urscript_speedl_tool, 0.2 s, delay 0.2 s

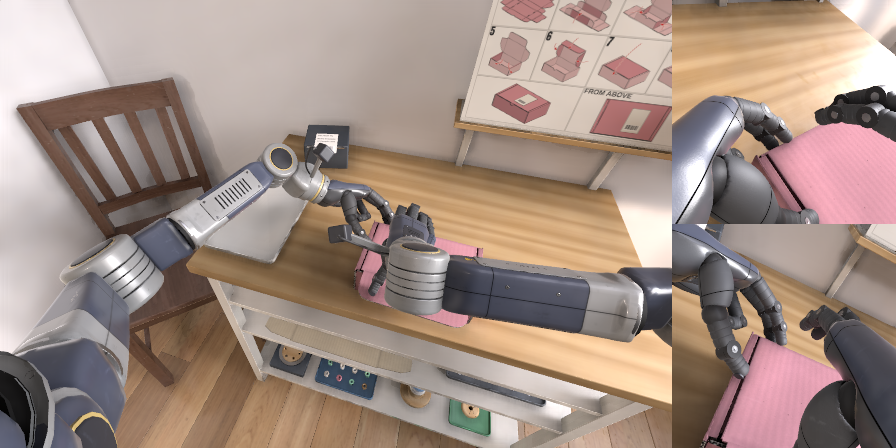R 94 472 381, -13 94 30, 40 -23 89, 96, tips 15 -36 106, 21 129 107, 4 130 108, -13 131 105, -31 125 83. L 83 484 448, 54 60 -59, -66 -13 -74, 64, tips 18 -8 125, 24 -86 125, 6 -87 126, -10 -41 64, -21 -39 57. Base. Head 12 46. Camera 1336, 0 72 69, 100 0 0

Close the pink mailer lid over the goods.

speedl(in_tool([-0.010, 0.026, 0.012, -0.59, 0.02, -0.01]), a=5) # right
rq_move(0) # right
set_thumb([0.000, 0.000, 0.000]) # right
set_index([0.000, 0.000, 0.000]) # right
set_middle([0.000, 0.000, 0.000]) # right
set_ring([0.000, 0.000, 0.000]) # right
set_little([0.000, 0.000, 0.000]) # right
speedl(in_tool([0.000, 0.000, 0.000, 0.00, 0.00, 0.00]), a=5) # left
rq_move(89) # left
set_thumb([0.000, 0.000, 0.000]) # left
set_index([0.000, 0.000, 0.000]) # left
set_middle([0.000, 0.000, 0.000]) # left
set_ring([0.000, 0.000, 0.000]) # left
set_little([0.000, 0.000, 0.000]) # left
set_base([0.000, 0.000, 0.00])
set_head([0.00, 0.00])
